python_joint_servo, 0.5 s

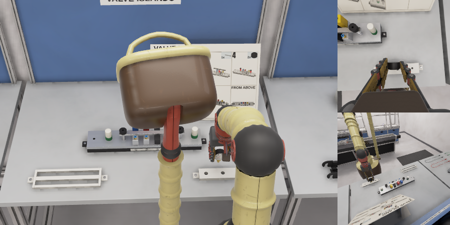R joints 5 -26 35 123 -1 30 0, 424 -34 95, 30 -4 -95, -6 -100 2, 38. Torso joints 124. Base. Camera -616 262 1386, 69 -8 -72, -10 -99 1
arm.servo_j([0.081, -0.455, 0.619, 2.153, -0.022, 0.520, -0.004])
arm.gripper.move(0.038)
torso.move(0.124)
base.move(0.000, 0.000, 0.000)

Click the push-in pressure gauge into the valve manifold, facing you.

arm.servo_j([-0.302, -0.333, 0.603, 1.989, -0.201, 0.583, 0.514])
arm.gripper.move(0.032)
